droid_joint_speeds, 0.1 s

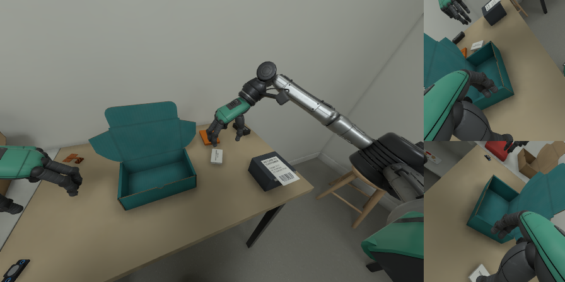R joints 78 60 -52 96 111 -88 -52, 492 -222 167, -2 -1 -100, 3 100 -1, 70, tips 15 4 124, 24 89 126, 6 89 125, -10 40 66, -21 39 60. L joints 70 77 -47 119 113 -75 -39, 418 214 166, 0 0 -100, -20 98 0, 69, tips 15 -5 124, 24 -89 125, 7 -89 125, -10 -40 66, -22 -39 60. Torso joints 196. Base. Head -21 29. Camera 167 -31 454, 72 -31 -62, -35 -94 7

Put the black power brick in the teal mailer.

[0.00, 0.01, 0.00, 0.01, 0.00, 0.00, 0.00, 0.27, 0.000, 0.000, 0.000, 0.000, 0.000, 0.000, 0.000, 0.000, 0.000, 0.000, 0.000, 0.000, 0.000, 0.000, 0.000, 0.00, 0.01, 0.00, 0.01, 0.00, 0.00, 0.00, 0.28, 0.000, 0.000, 0.000, 0.000, 0.000, 0.000, 0.000, 0.000, 0.000, 0.000, 0.000, 0.000, 0.000, 0.000, 0.000, 0.000, -0.029, -0.086, 0.18, 0.00, 0.00]
